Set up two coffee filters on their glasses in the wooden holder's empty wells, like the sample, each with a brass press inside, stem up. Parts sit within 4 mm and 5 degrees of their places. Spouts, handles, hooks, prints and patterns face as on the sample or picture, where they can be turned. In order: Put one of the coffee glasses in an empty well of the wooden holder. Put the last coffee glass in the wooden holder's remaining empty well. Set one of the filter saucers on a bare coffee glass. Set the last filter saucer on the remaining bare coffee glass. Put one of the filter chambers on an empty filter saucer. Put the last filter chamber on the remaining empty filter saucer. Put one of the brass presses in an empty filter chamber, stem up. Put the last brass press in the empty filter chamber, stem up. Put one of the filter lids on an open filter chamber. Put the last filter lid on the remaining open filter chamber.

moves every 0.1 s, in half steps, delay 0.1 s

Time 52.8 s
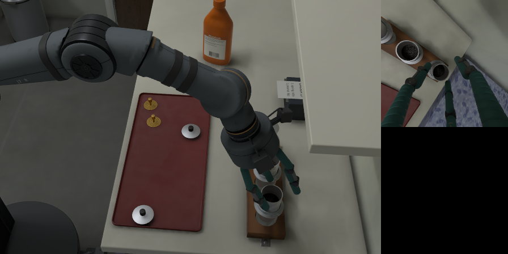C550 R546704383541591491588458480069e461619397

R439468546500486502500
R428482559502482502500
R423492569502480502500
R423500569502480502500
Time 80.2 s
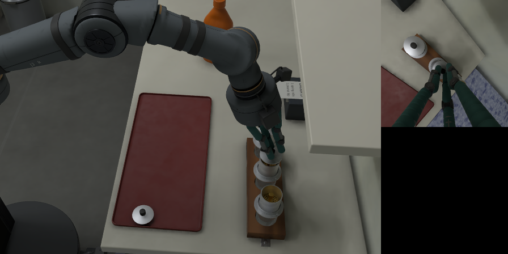C550 R547700406535594497593465491016e464617410

R500512500
R500512498
R500510500
R500508500
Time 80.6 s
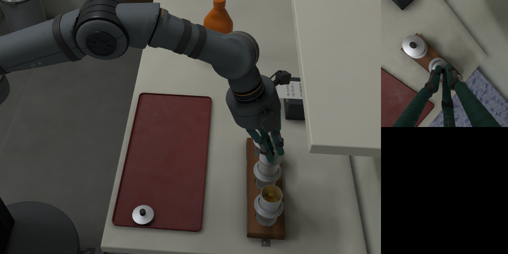C550 R547702406535594497593465491016e464618410

hold
hold
R500500500500500500510
hold
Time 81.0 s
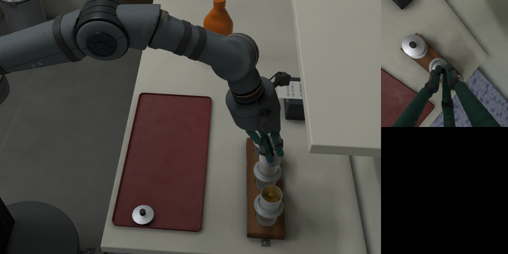C550 R547703407535594497593465491016e464619410

hold
hold
hold
hold
R496484500
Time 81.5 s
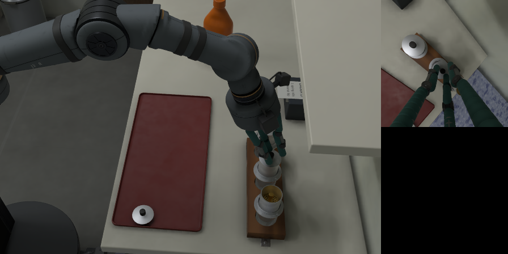C550 R547703407535594497593465491026e464619410

R486468499
R460464493500498500500
R435470487500496500511e448434474
R413486478500496500500e436434465
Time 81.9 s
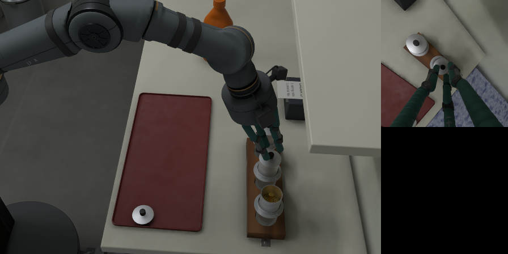C550 R543698406536593497593464491026e460612409

R400502473502494502500
R396516472502492502500
R396522472500492502500
R396526472500494504500
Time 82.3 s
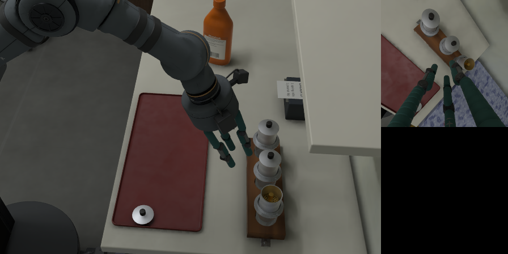C550 R523697401536593499593464495037e446598401

R398530471502494504500
R398534471502492504500
R400536469500492502500
R400542471500492502500
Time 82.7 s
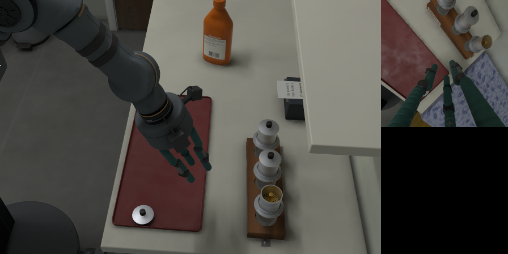C550 R500703394536593501593464500037e434592394

R404544471500492504500
R412546472500494504500
R424546476502494502500
R443544484502494502500
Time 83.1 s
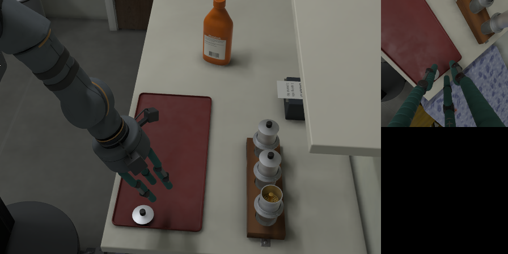C550 R479713388535594502593465506037e423594387

R459540491502494502500
R482532495
R496522498502498500500
R500512498
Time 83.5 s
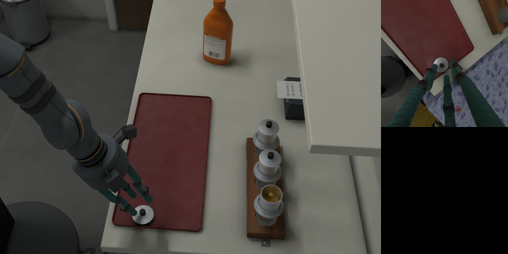C550 R470722385534594504593466509037e413603384

hold
hold
hold
R504510500
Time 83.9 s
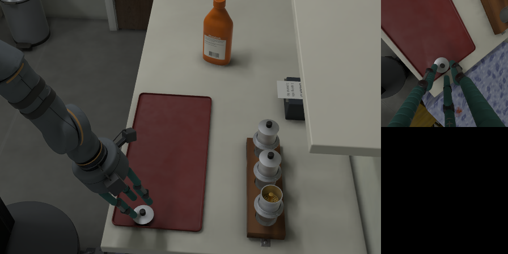C550 R470723385534594504593465509037e412605384

R508520503
R510528503
R512528503498500500500
R508524501
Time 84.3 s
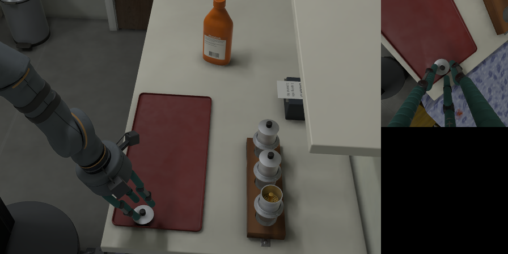C550 R471726385534594504593465509037e414609384

R506518500500500500463
R504512500
hold
R502502500
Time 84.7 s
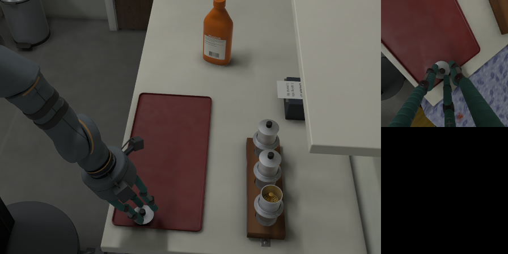C550 R473731386534594504594466509030e416613384

hold
hold
R500500500
hold
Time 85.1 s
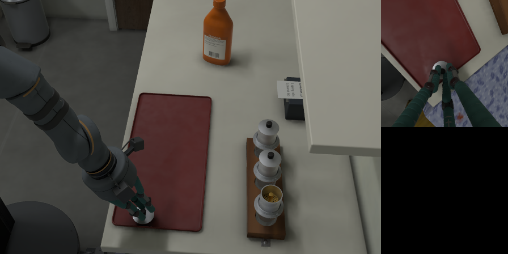C550 R473731386534594504593466509017e416613384

R500498500
R500484500
R504466498
R520452497500502500500
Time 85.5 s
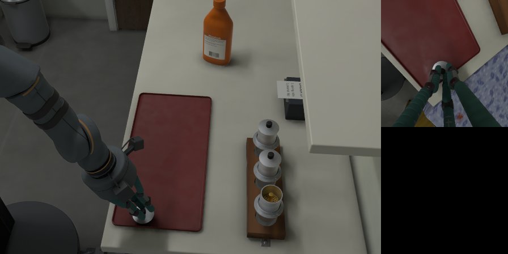C550 R473730386534594504593465509017e416612384

R542444497500504500500
R564442499500506502500
R580444500500510502500
R590450501498512502500
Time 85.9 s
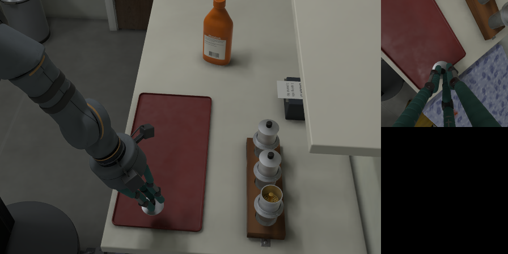C550 R482718385535594504594465507017e423601384

R592454499498512500500e558480524
R592456499498512500500e547500521
R593456495498512498500
R597460495498512498500
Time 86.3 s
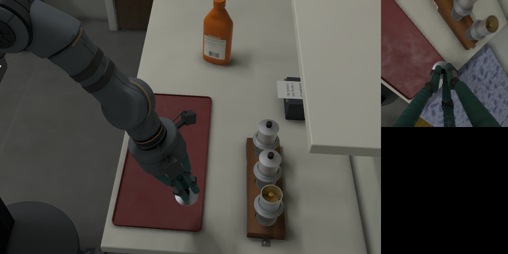C550 R502707385533594501594467499017e436596388

R598466497498512498500
R598468497498512498500
R599470495498512498500
R593478495498512498500
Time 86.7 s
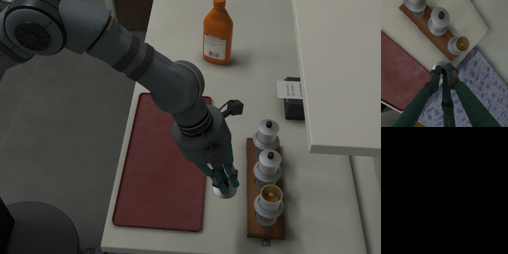C550 R523699384533594497594467490017e447601392

R586486496498512498500
R574498497498510498500
R558506498498508498500
R534512498
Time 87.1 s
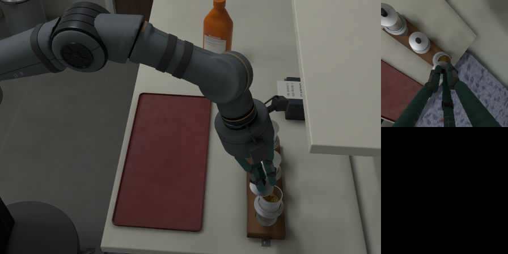C550 R541696383532594494593467482017e460615397

R516514499500502496500
R506508498500502498500
hold
hold
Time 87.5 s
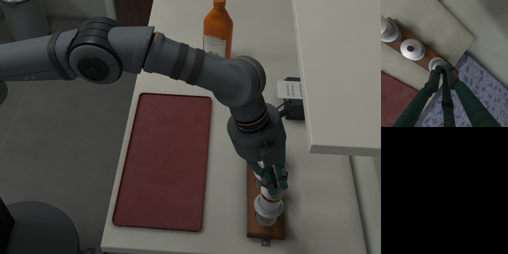C550 R546699383533594493592466480017e464622398

hold
hold
hold
R498502500
R498506500
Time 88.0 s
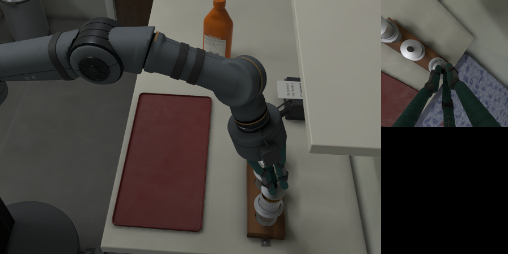C550 R546699383533594493592466480017e464622398

R500510502
R500512502
R500514502
R500512500
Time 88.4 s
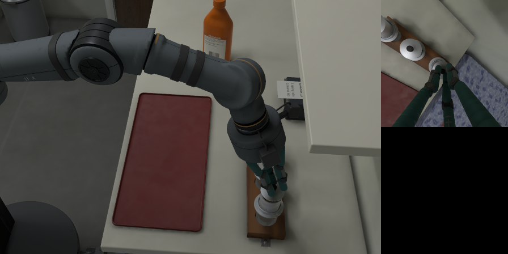C550 R546701383533594493592466480017e464622398

R500510500
R500506498
hold
R500500500
